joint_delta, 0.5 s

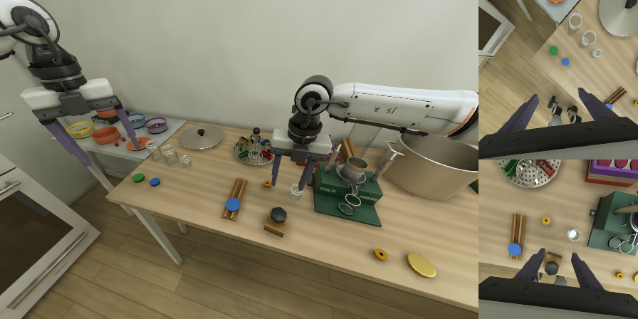R joints 100 35 -96 98 -82 89 -104, 467 -145 130, 0 0 -100, -24 -97 0, 68. L joints 121 54 -106 89 -72 99 -111, 480 332 237, 0 0 -100, 58 -82 0, 103. Torso joints 402. Base. Head 0 41. Camera 154 0 499, 75 0 -66, 0 -100 0

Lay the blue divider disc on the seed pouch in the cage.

R461328491413480461456500 B500500500
